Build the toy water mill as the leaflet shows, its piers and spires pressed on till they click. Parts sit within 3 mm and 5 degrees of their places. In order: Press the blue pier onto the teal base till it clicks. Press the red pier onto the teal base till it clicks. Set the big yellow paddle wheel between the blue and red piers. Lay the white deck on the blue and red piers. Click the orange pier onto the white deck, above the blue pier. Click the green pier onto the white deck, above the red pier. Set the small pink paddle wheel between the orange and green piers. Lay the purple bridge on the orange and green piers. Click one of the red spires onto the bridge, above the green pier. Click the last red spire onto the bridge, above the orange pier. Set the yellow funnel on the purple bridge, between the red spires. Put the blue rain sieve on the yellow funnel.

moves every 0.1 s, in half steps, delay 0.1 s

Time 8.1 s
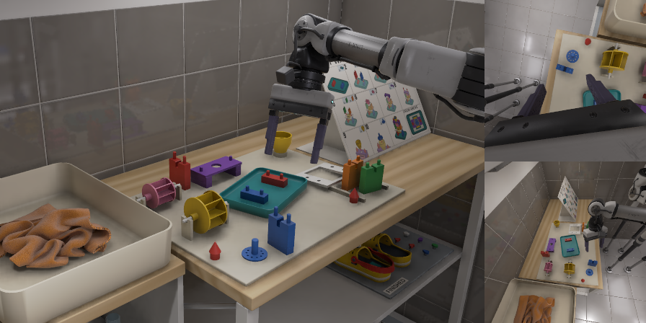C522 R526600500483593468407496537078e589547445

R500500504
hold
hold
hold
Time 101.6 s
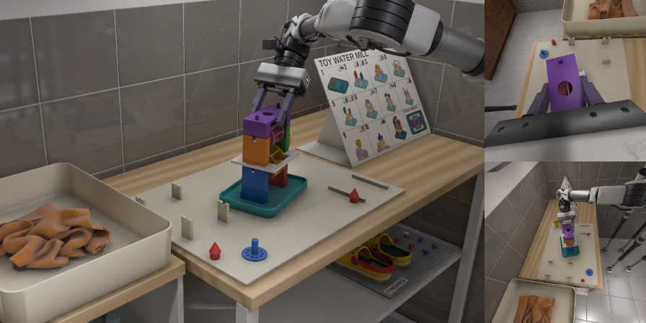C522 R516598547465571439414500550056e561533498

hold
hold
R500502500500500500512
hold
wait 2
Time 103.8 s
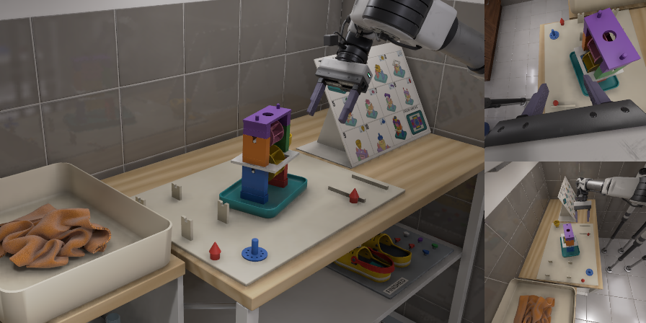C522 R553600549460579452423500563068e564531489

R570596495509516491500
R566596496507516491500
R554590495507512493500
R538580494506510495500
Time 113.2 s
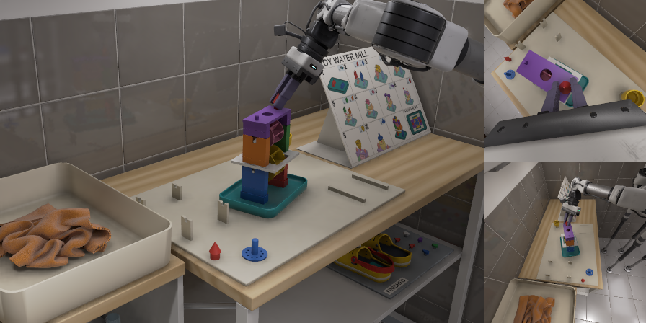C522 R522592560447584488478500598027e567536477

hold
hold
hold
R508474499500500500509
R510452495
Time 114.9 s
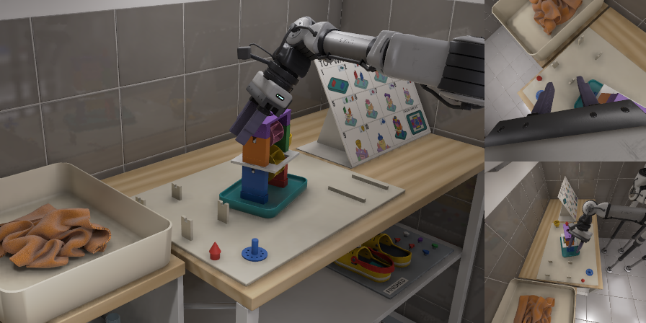C522 R500599513443581487478500597044e587546447

R489570409
R489570411500500502500
R489574413
R488576417
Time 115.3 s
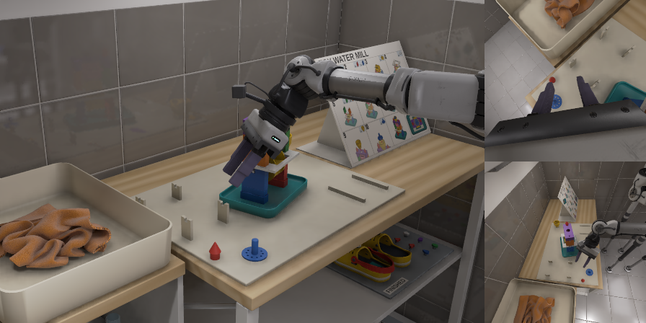C522 R497613495442580487478500598044e596555439

R487576431
R487570449
R487556471
R489540487
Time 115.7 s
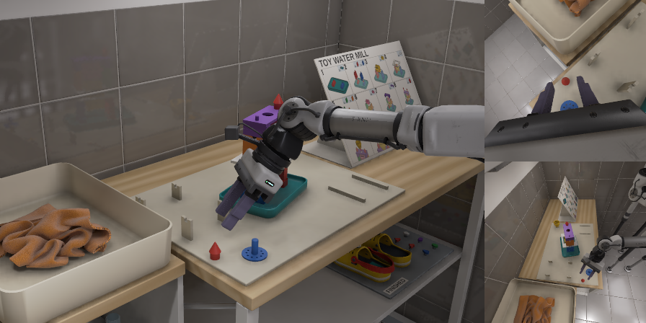C522 R494626484442581487478500598044e599561437

R494520499
hold
R500500502
R500500500
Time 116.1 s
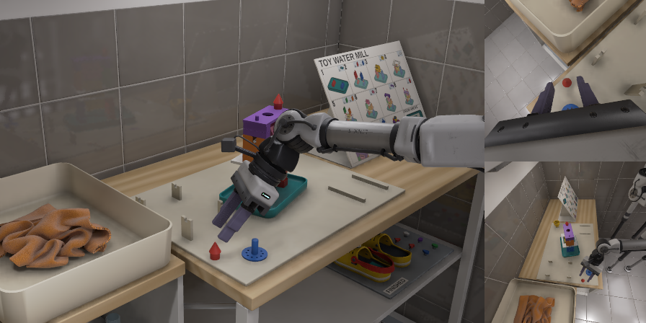C522 R493630484442580487478500598044e598565437

hold
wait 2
R496514498
R490528497
R488540497500502502500
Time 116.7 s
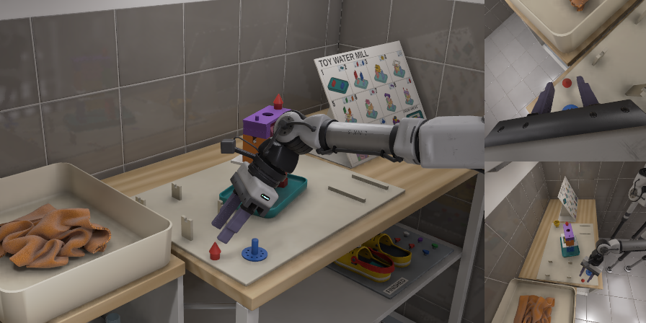C522 R492633483442580487478500598044e598566437

R488538497
R490534499
R490528499e489510507
R492520499
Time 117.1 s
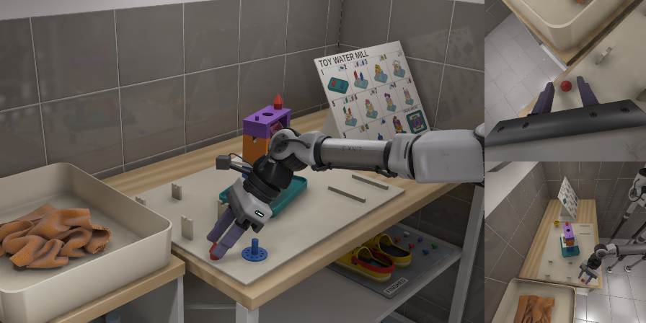C522 R490639483441580488479500598044e597570438

R496512498
R500506498
hold
hold
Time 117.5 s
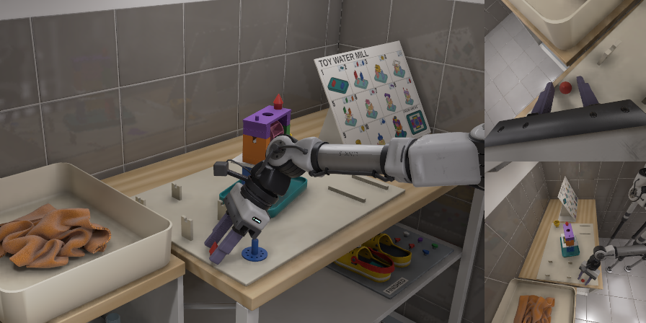C522 R490641483441580488479500598044e596571439

R500500500500498500460
R500500500500498500460
R500500500500500500460
hold
hold
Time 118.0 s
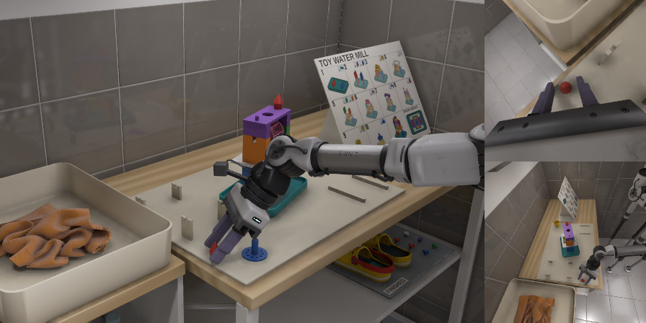C522 R490641483441580487478500598029e596571439

R500500500500500500471
hold
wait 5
R500474504
R503448512500502500500
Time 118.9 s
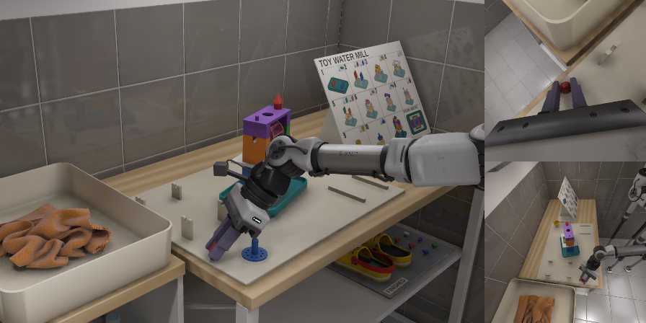C522 R490641483441580487478500598020e596570438

R511422533500508500500
R519414554500514500500
R523412568500516500500
R523416574500518498500
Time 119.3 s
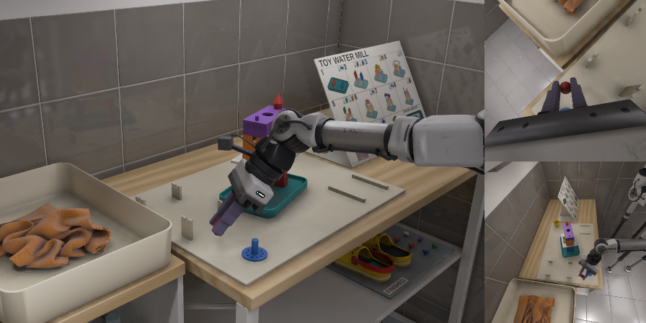C522 R492626490440580491485500599020e596561438

R522416578500520500500
R522416578500522500500e493446511
R522416576500522500500
R520414576500524500500
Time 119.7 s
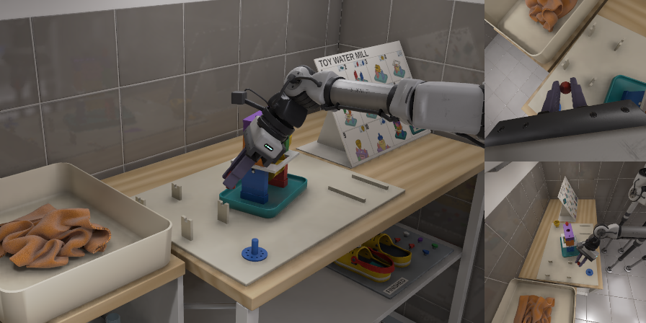C522 R497609505440580499498500600020e595551440

R520418580500526500500
R524424584500526500500
R529432590502524500500
R531438591502522500500
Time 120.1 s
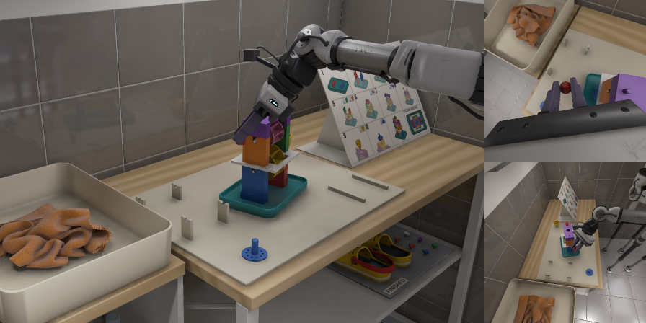C522 R503593521440580509515500599020e592543444

R528448586500520500500
R526460576500518500500
R519484550500512500500
R511506527
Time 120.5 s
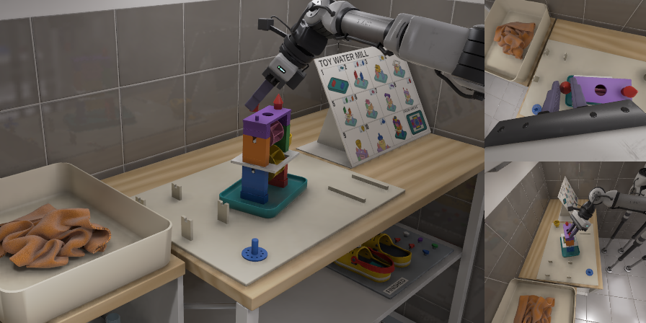C522 R509583538442580517528500596020e588539449

R503512510500502500500
hold
hold
hold
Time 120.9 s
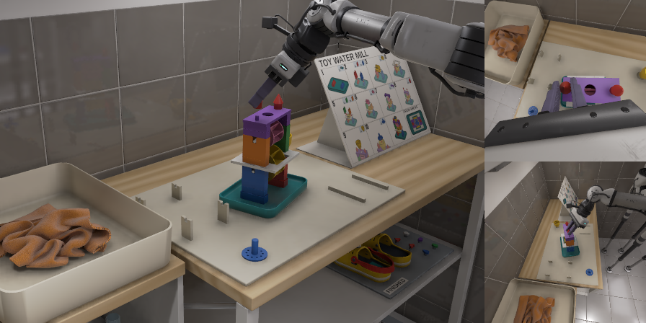C522 R509584540442580518530500595020e587540449

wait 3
R500506500
R500512498
R500518498
R500518498
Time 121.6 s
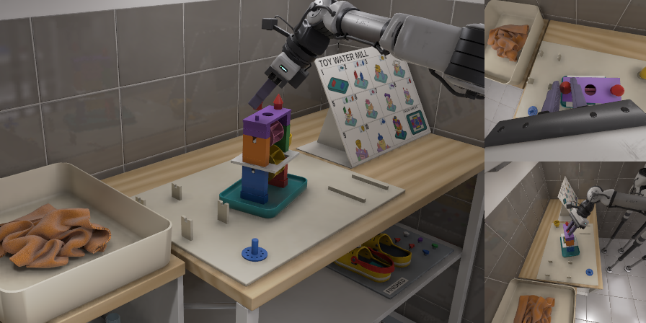C522 R509586539442580518530500595020e587541449

R500516500
R500512500
R500510500
R500510500502500500500
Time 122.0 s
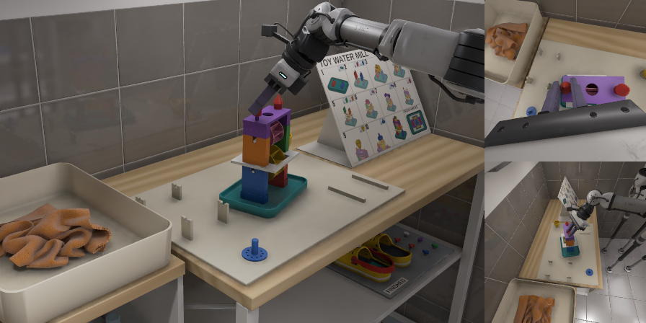C522 R509589539442580518530500595020e587542449

R500508500
hold
hold
hold
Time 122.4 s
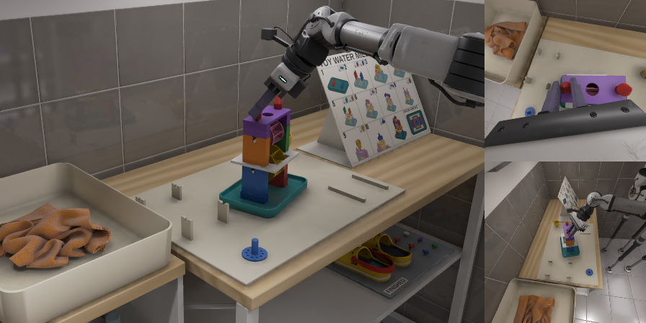C522 R509590539442580519530499595020e587543448

R500504500
R500508500
R500512500
R500510500
hold
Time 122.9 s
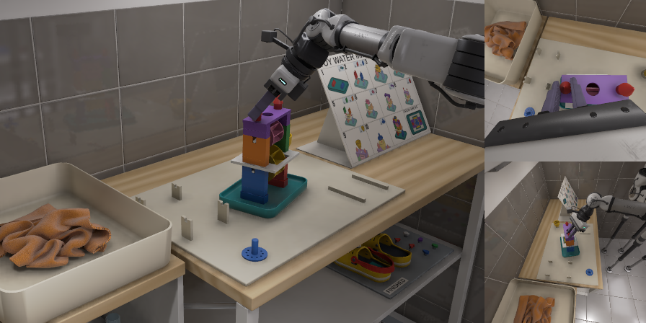C522 R509591539442579519530499595020e587543448

hold
R500514500
R500518500
R500524500
R498530500
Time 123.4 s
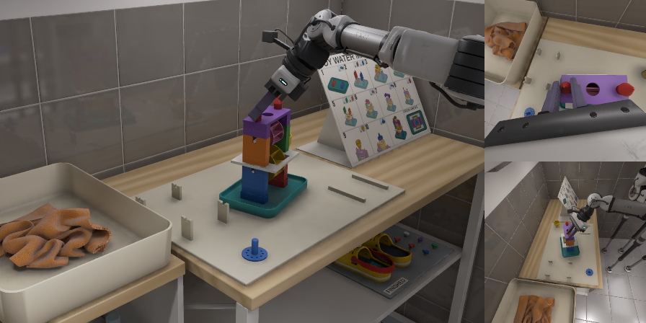C522 R509591539441579519530499595020e587544448

R500534500
R500534500
hold
hold
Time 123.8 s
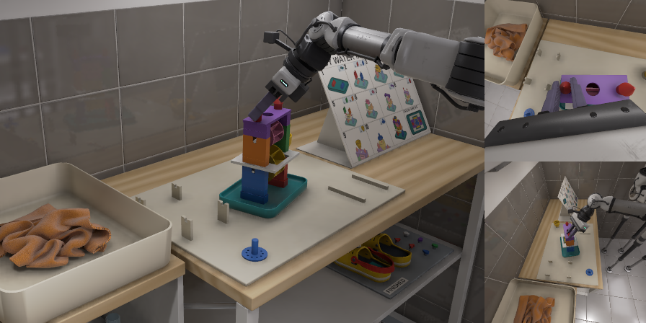C522 R510591539440578519530499595020e587544448

R498526500
R498518500
R498512500
R500506500
hold
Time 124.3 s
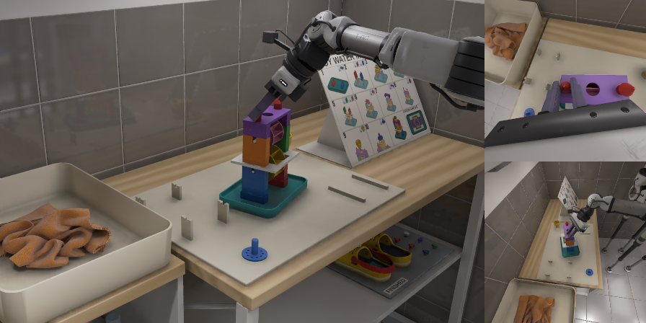C522 R509591539441579519530499595020e587544448

hold
hold
R500506500500500498515
hold
hold
